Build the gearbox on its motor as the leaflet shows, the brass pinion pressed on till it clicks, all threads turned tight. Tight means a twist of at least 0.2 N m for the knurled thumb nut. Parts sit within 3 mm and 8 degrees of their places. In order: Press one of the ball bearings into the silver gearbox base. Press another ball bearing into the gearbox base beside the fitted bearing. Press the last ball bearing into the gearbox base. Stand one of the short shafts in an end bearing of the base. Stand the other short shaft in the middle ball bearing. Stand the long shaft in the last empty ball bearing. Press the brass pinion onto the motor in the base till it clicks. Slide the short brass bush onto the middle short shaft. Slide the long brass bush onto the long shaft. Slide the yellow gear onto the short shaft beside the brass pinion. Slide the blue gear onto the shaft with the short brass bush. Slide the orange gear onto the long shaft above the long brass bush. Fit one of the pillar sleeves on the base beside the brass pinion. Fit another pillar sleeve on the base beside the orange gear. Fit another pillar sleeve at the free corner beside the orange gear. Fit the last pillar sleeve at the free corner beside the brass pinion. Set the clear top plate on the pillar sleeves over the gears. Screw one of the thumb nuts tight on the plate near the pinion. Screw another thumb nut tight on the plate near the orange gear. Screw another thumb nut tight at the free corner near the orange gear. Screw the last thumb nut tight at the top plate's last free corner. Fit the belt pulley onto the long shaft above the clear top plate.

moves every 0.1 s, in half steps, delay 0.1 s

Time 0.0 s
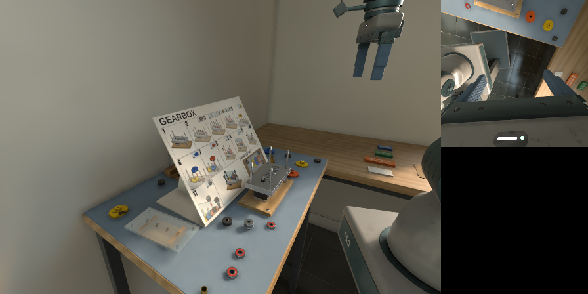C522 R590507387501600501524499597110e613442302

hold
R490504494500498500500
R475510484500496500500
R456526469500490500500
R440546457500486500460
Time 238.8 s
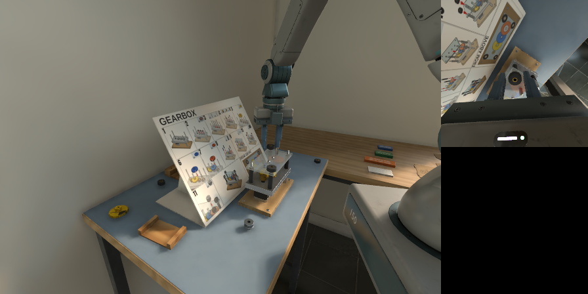C522 R538562407500600500598500517033e557438351

R500500500500372500500
R500500500499372502500
R500500500499374502500
R500500500502374501500
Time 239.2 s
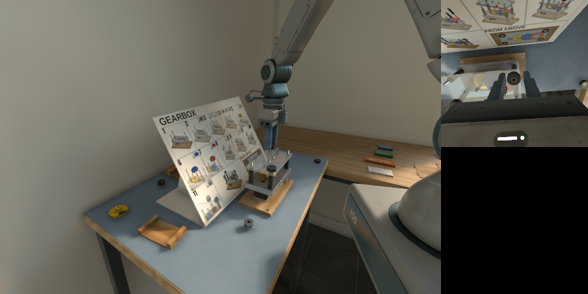C522 R538562408500600500547500588033e564438355

R500500500502372501500
R501500498500372500500
R501500498500374500500
R500500500500374500500
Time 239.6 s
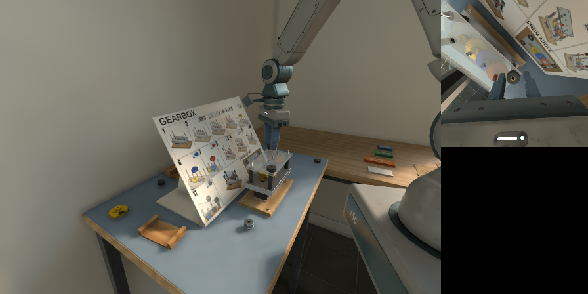C522 R538562407500600500461500592033e570438358

R500500500500374500500
R500498500499396502467
R500500500499442502500
hold
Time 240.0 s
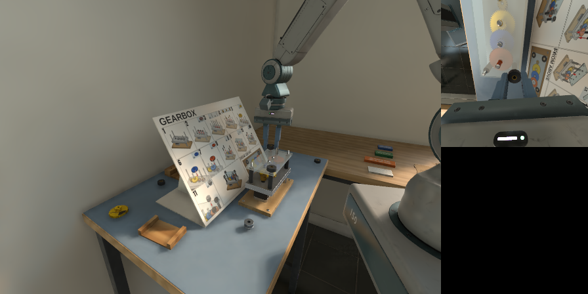C522 R539562407500600500407500538024e576439361

hold
R497500501500524500500
R497500501500570500500
R497500501500610500500
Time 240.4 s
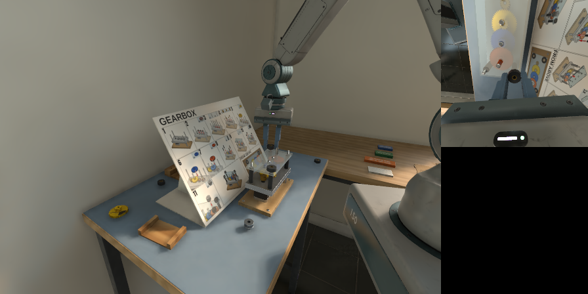C522 R539562407500600500410500544023e577439361

R497500501501628498500
R496500502501630498500
R496500502501630498500
R495500504500630500500
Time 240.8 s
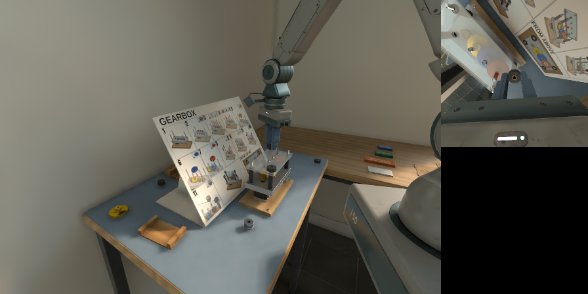C522 R539562407500600500475500597023e571438358

R495500504500632500500
R494500506500632500500
R496500507500630500500
R496500507500630500500
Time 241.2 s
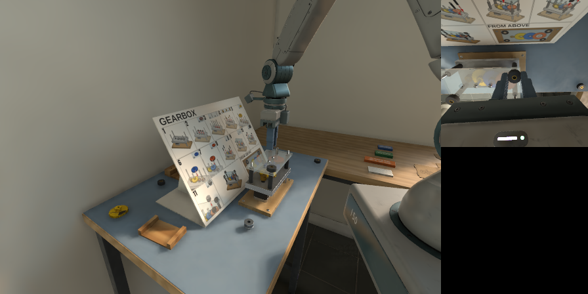C522 R539562407501600499560500580023e564438354

R496500507502632501500e473502487
R496500509503632499500e472504489
R496500509503630499500
R497500508503630499500
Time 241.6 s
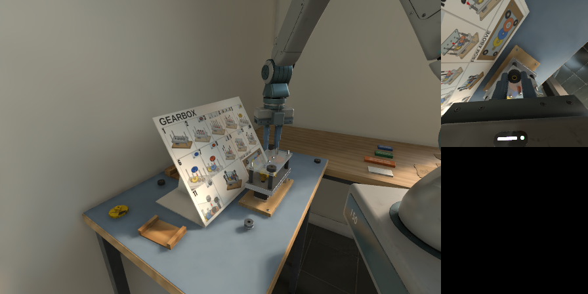C522 R538562406500600499600500503023e558438352

R499500509503632499500
R499500509501632498500
R499500509501632498500
R500500507501630498500
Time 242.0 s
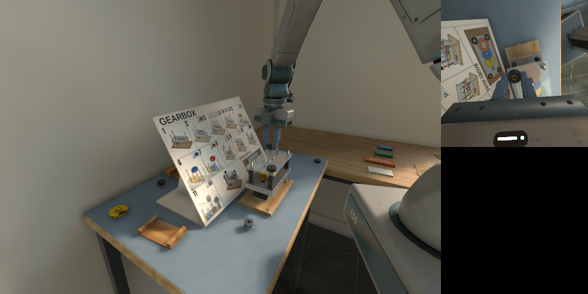C522 R538562407499600499565499424023e551439349

R500500507502630497500
R500500507500630496500
R501500506499630497500
R501500506501608498500
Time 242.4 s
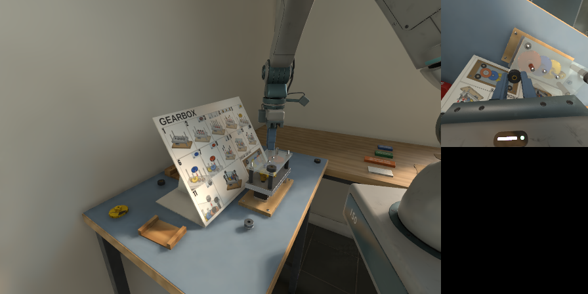C522 R538562407500600499482499402023e543442345

R501500506501562498500
hold
hold
R500500500500500500500
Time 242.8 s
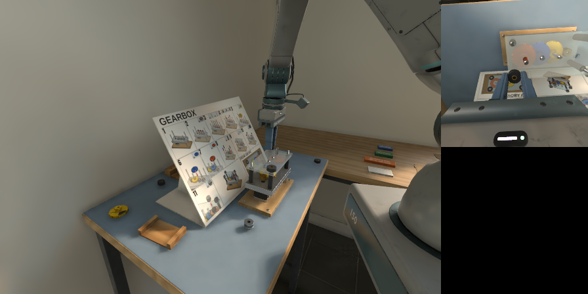C522 R538562407500600500447500415023e538444343

hold
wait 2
R502500501500500500510
hold
hold
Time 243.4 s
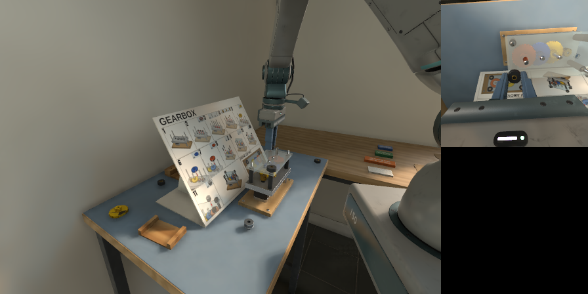C522 R538562407500600500447500415025e538444343

hold
hold
R499500502500468500500
R501500503502420501500
